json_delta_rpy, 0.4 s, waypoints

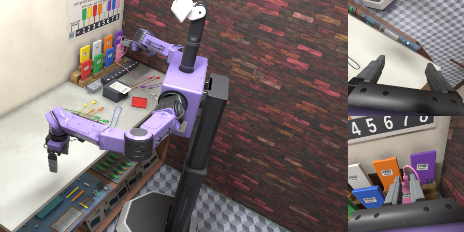R 508 -739 188, 92 -35 -18, -35 -94 2, 21. L 450 420 200, 0 0 -100, 0 100 0, 94. Base. Camera 32 1331 1215, 2 -80 -59, -97 -15 18

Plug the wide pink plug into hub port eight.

{"right": {"position": {"x": -79.3, "y": 32.9, "z": 9.9}, "rotation": {"roll": -14.2, "pitch": 24.7, "yaw": -12.8}, "grip": 0.27}, "left": {"position": {"x": -0.3, "y": 0.6, "z": -0.2}, "rotation": {"roll": -0.1, "pitch": 0.0, "yaw": 0.0}}, "base": {"forward": 0.2, "left": 0.0, "turn_left": 0.0}}
